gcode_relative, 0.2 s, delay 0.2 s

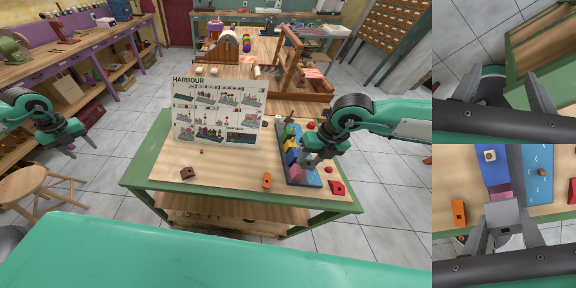R 449 -265 136, 0 1 -100, 2 -100 -1, 41. L 394 556 123, 1 0 -100, 77 -63 0, 59. Base. Camera 130 12 556, 64 9 -76, 14 -99 0

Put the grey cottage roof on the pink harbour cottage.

T1 G91 G1 X0.1 Y0.7 Z-5.2 A0.0 B0.0 C0.0 S31.1
